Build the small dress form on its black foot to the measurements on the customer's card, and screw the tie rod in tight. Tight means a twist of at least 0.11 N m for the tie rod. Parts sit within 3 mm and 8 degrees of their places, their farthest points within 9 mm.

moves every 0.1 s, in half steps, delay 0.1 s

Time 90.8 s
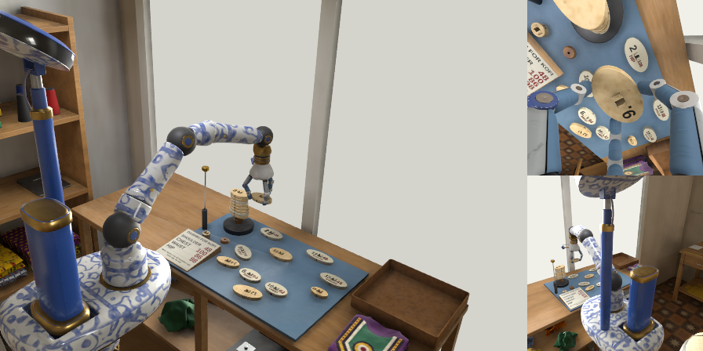C525 R504730675500600500599500484064t500460647i535520647m466520646e437656629

B501509500
B503513500
R502500499 B507526500
B510538500
B511542500
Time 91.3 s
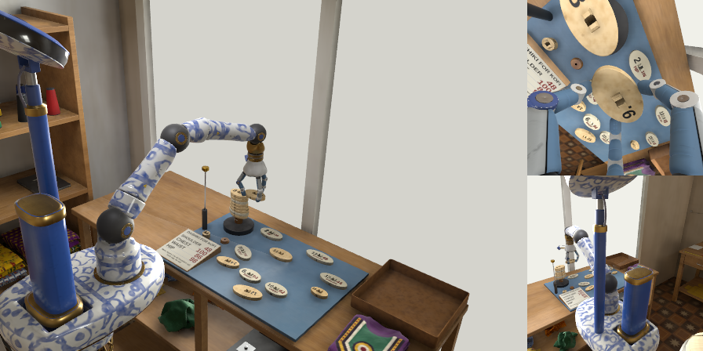C525 R497730682500600501599500484064t500460647i535520647m466520646e430656636

B509537500
B506524500
hold
hold
hold
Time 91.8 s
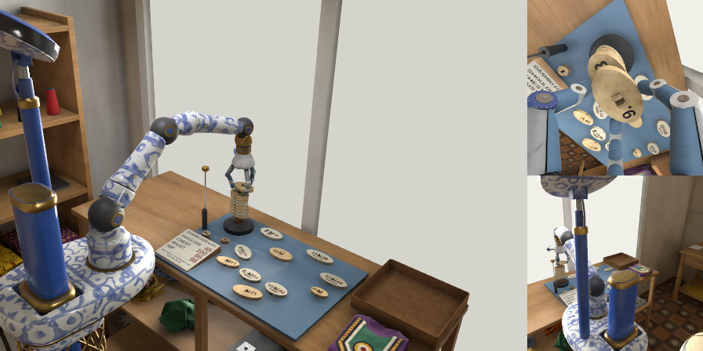C525 R487731696500600500599500484064t500460647i535520647m466520646e421656649

hold
hold
hold
R493500503
R484504508
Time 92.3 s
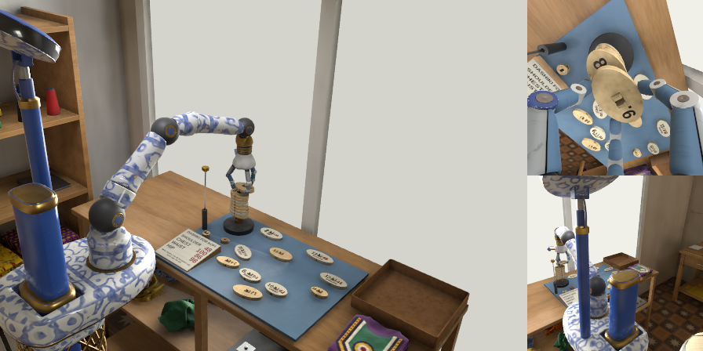C525 R488730695500600500599500484064t500460647i535520647m466520646e421656649

R479510512
R477516513500502500500
R484518508
R493518503
R500514500
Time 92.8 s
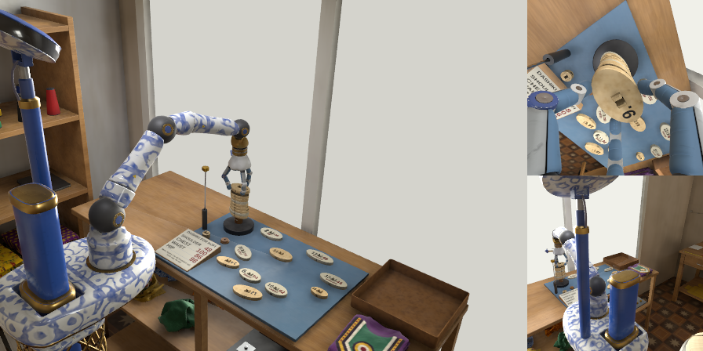C525 R483734698501600500599500483064t500460647i535520647m466520646e418655650

R500512500
hold
R500502500
hold
hold
Rt500504499i494496498m503497499
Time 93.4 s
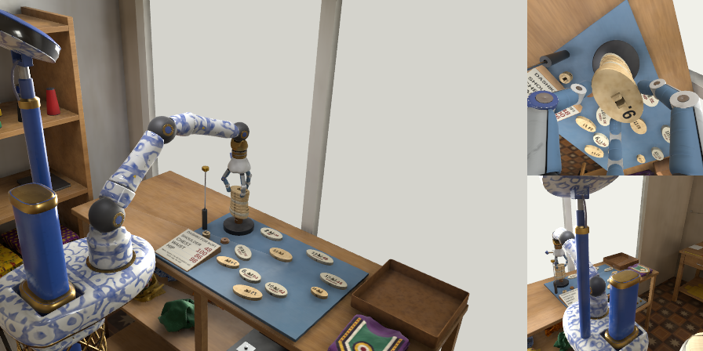C525 R483736698500600500599500483064t500460647i536520647m467520646e418656650

R500498500t500501500i498499500m501499500
Rt500499500i501500500m500501500
Rt500499500i501501500m499501500
Rt500498500i502501500m498502500
Rt500498500i502501500m498502500
R499496498t500494500i505502500m495503500
R499492498t500494500i505503500m494503500
